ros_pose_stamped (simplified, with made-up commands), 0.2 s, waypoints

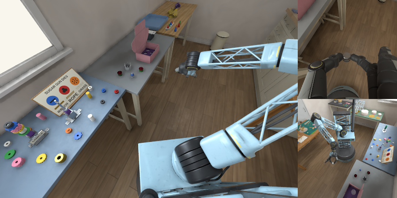R 672 -156 894, 59 -17 -79, -23 -97 3, 20, tips 0 -25 175, 30 103 173, 0 19 177, -30 95 176. Base. Camera 13 195 1490, 58 -7 -81, -11 -99 0
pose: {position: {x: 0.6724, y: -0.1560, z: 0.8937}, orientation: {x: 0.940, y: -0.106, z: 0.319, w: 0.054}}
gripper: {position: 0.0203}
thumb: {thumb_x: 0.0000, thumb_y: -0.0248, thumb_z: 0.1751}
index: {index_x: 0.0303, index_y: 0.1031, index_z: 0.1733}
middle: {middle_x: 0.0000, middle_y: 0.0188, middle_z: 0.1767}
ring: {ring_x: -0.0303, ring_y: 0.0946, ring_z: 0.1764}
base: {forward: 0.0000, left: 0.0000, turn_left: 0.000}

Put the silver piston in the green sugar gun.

pose: {position: {x: 0.6725, y: -0.1561, z: 0.9136}, orientation: {x: 0.940, y: -0.106, z: 0.319, w: 0.053}}
gripper: {position: 0.0054}
thumb: {thumb_x: 0.0000, thumb_y: -0.0156, thumb_z: 0.1720}
index: {index_x: 0.0303, index_y: 0.1088, index_z: 0.1697}
middle: {middle_x: 0.0000, middle_y: 0.0031, middle_z: 0.1700}
ring: {ring_x: -0.0303, ring_y: 0.0945, ring_z: 0.1764}
